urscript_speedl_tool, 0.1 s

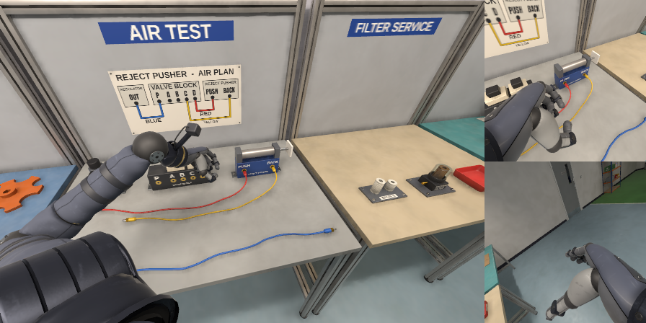R 521 123 -61, 61 57 55, 67 0 -74, 96, tips 15 -12 123, 21 106 124, 4 106 125, -13 107 122, -28 104 102. L -74 408 455, 59 81 -9, -3 -8 -100, 14, tips 17 -26 107, 17 -68 108, 7 -43 74, -10 -40 66, -21 -39 60. Base. Head 37 38. Camera 646, 0 62 78, 100 0 0

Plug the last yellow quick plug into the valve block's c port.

speedl(in_tool([0.004, 0.000, 0.000, 0.00, 0.00, 0.00]), a=5) # right
rq_move(0) # right
set_thumb([0.000, 0.000, 0.000]) # right
set_index([0.000, 0.000, 0.000]) # right
set_middle([0.000, 0.000, 0.000]) # right
set_ring([0.000, 0.000, 0.000]) # right
set_little([0.000, 0.000, 0.000]) # right
speedl(in_tool([0.000, 0.000, 0.000, 0.00, 0.00, 0.00]), a=5) # left
rq_move(216) # left
set_thumb([0.000, 0.000, 0.000]) # left
set_index([0.000, 0.000, 0.000]) # left
set_middle([0.000, 0.000, 0.000]) # left
set_ring([0.000, 0.000, 0.000]) # left
set_little([0.000, 0.000, 0.000]) # left
set_base([-0.030, -0.001, 0.51])
set_head([0.00, 0.00])
